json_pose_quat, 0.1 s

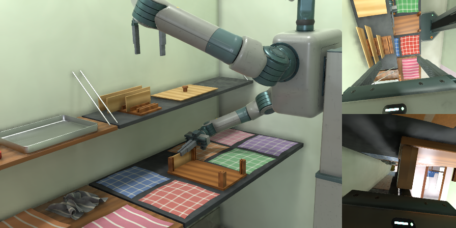R 652 8 82, 0 98 -22, -100 0 0, 5. L 616 234 608, 0 0 -100, -100 -2 0, 128. Base. Camera -551 1476 816, 63 -73 -27, -77 -64 -4
{"right": {"position": [0.652, 0.008, 0.082], "rotation": [0.440, -0.553, 0.552, 0.442], "gripper": 0.005}, "left": {"position": [0.616, 0.234, 0.608], "rotation": [0.003, 0.715, -0.699, 0.001], "gripper": 0.128}, "base": [0.000, 0.000, 0.000]}

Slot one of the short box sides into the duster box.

{"right": {"position": [0.653, 0.008, 0.081], "rotation": [0.438, -0.555, 0.550, 0.444], "gripper": 0.018}}
